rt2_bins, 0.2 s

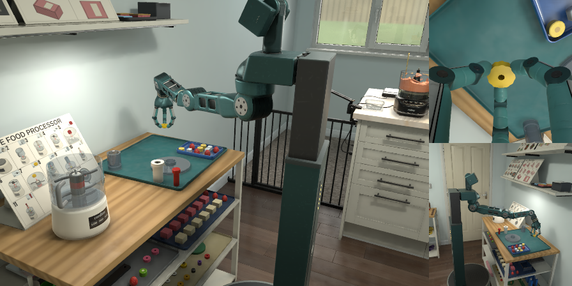R 633 -364 127, 0 0 -100, -45 89 0, 27, tips 0 -21 151, 20 11 152, -19 11 152. Base. Camera -258 1192 699, 35 -87 -35, -93 -38 2

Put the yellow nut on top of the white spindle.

0 128 128 142 128 128 128 234 128 128 128 128 128 128 128 128 128 128 128 128
